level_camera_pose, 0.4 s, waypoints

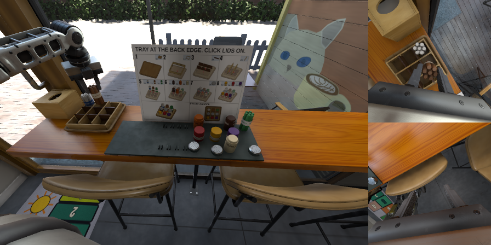R 510 228 159, 0 100 0, 96 0 -30, 70. L -389 283 517, -17 97 19, 74 0 68, 36. Base. Head 17 43. Camera 412, 0 68 73, 100 0 0
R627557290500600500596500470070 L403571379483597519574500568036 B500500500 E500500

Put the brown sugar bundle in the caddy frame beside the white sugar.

R628557290 L401571381482597519574500568000 E499500
